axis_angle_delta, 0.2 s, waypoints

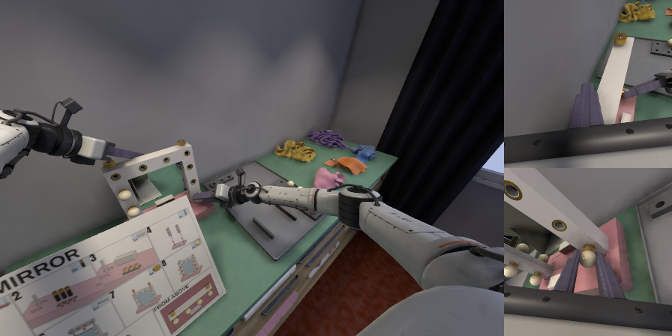R 711 -123 76, 70 60 -38, 13 -63 -76, 30. L 764 27 288, 48 -63 -61, -79 -61 0, 0. Base. Head -30 33. Camera 147 -45 566, 73 -42 -55, -50 -87 0

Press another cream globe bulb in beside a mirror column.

right position: 0.2 0.1 0.0; rotation: 1.00 -0.04 0.04 0.7; gripper: 0.0
left position: -0.3 0.0 -0.8; rotation: 0.50 0.72 -0.48 0.6
base: 0.0 0.0 0.0
head: 0.5 0.0
